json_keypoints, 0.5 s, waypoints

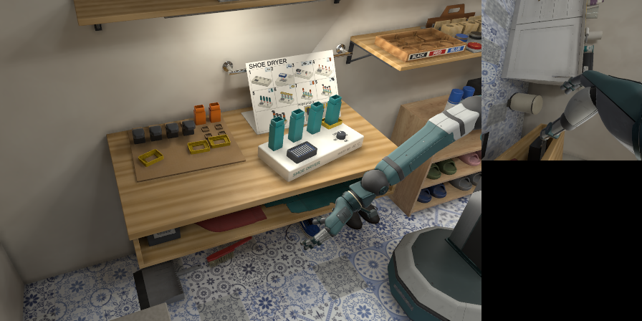R 898 63 864, 55 -44 -72, 69 72 9, 93, tips 15 -7 124, 24 101 125, 6 100 125. Base. Camera 1366 725 1751, -27 -74 -62, -94 33 1
{"arm": {"points": [832.7, 115.1, 949.4, 858.9, 22.2, 858.3, 937.4, 103.3, 868.8], "thumb": [15.4, -7.5, 124.0], "index": [23.5, 101.2, 125.3], "middle": [6.3, 100.5, 124.9]}, "base": [0.0, 0.0, 0.000]}

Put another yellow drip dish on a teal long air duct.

{"arm": {"points": [833.0, 116.1, 948.5, 859.1, 22.4, 858.3, 937.8, 103.3, 868.1], "thumb": [15.5, -7.5, 124.0], "middle": [6.3, 100.7, 124.9]}, "base": [148.1, -2.6, -0.038]}
